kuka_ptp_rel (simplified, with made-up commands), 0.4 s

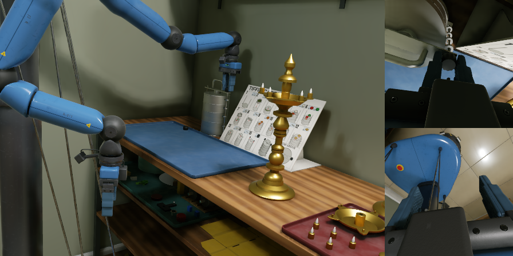R joints 0 -36 111 0 -74 0, 190 -216 815, 0 0 -100, 0 -100 0, 94. L joints 26 54 46 0 -99 16, 652 489 1080, 0 0 -100, 66 -75 0, 24. Torso joints 809. Base. Camera 280 -1242 1308, 12 96 -24, 99 -11 8

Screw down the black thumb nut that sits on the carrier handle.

L: PTP_REL {A1 0.07, A2 0.24, A3 -0.50, A4 0.12, A5 0.05, A6 -46.61}
L: GRIP(19.8)
